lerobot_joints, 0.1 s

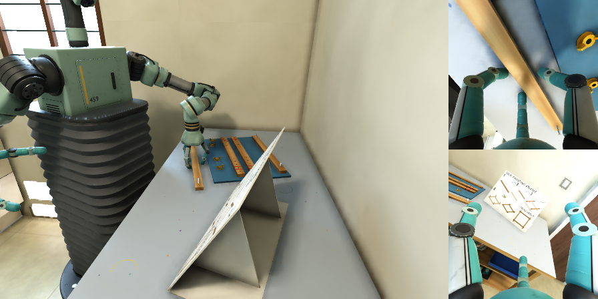R joints -35 27 64 132 -82 71 -155, 295 -396 243, 86 50 -7, 50 -86 -4, 142, tips 0 -82 147, 71 41 147, -71 41 147. L joints 57 44 -77 128 -154 117 77, 358 180 15, 0 0 -100, 80 60 0, 56, tips 0 36 147, 30 -20 147, -30 -20 147. Torso joints 382. Base. Camera 893 -623 500, -40 82 -41, 90 44 1
{"right_j1.pos": -35.4, "right_j2.pos": 27.5, "right_j3.pos": 64.0, "right_j4.pos": 131.8, "right_j5.pos": -82.5, "right_j6.pos": 70.9, "right_j7.pos": -155.4, "right_grip.pos": 100, "right_thumb_x.pos": 0.0, "right_thumb_y.pos": -81.8, "right_thumb_z.pos": 146.7, "right_index_x.pos": 70.7, "right_index_y.pos": 40.8, "right_index_z.pos": 146.7, "right_middle_x.pos": -70.7, "right_middle_y.pos": 40.8, "right_middle_z.pos": 146.7, "left_j1.pos": 57.3, "left_j2.pos": 44.1, "left_j3.pos": -77.4, "left_j4.pos": 127.9, "left_j5.pos": -154.3, "left_j6.pos": 117.3, "left_j7.pos": 77.5, "left_grip.pos": 39, "left_thumb_x.pos": 0.0, "left_thumb_y.pos": 36.3, "left_thumb_z.pos": 146.8, "left_index_x.pos": 29.9, "left_index_y.pos": -19.9, "left_index_z.pos": 146.8, "left_middle_x.pos": -29.7, "left_middle_y.pos": -19.9, "left_middle_z.pos": 146.8, "t1.pos": 381.9, "forward.pos": 0.0, "left.pos": 0.0, "turn_left.pos": 0.0}

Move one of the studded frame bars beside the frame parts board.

{"right_j1.pos": -35.4, "right_j2.pos": 27.5, "right_j3.pos": 64.0, "right_j4.pos": 131.8, "right_j5.pos": -82.5, "right_j6.pos": 70.8, "right_j7.pos": -155.3, "right_grip.pos": 100, "right_thumb_x.pos": 0.0, "right_thumb_y.pos": -81.8, "right_thumb_z.pos": 146.7, "right_index_x.pos": 70.7, "right_index_y.pos": 40.8, "right_index_z.pos": 146.8, "right_middle_x.pos": -70.7, "right_middle_y.pos": 40.8, "right_middle_z.pos": 146.8, "left_j1.pos": 57.7, "left_j2.pos": 44.1, "left_j3.pos": -77.3, "left_j4.pos": 128.2, "left_j5.pos": -154.0, "left_j6.pos": 117.6, "left_j7.pos": 77.4, "left_grip.pos": 40, "left_thumb_x.pos": 0.0, "left_thumb_y.pos": 36.2, "left_thumb_z.pos": 146.9, "left_index_x.pos": 32.5, "left_index_y.pos": -17.6, "left_index_z.pos": 146.8, "left_middle_x.pos": -32.4, "left_middle_y.pos": -17.6, "left_middle_z.pos": 146.7, "t1.pos": 381.8, "forward.pos": 0.0, "left.pos": 0.0, "turn_left.pos": 0.0}
